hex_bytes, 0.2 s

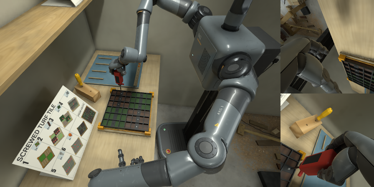R -144 629 685, 10 96 26, -95 1 32, 35, tips 18 20 123, 26 72 125, 6 72 124, -14 43 57. L -49 690 192, -1 24 97, -77 -62 14, 94, tips 17 8 123, 29 -101 125, 6 -103 125, -13 -40 67. Base. Camera 1726, 0 77 63, 100 0 0

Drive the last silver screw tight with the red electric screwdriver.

7E481B7DB800800800CB7800800800800800800800800800800800800800800800800800800058800800800800800800800800800800800800800800800
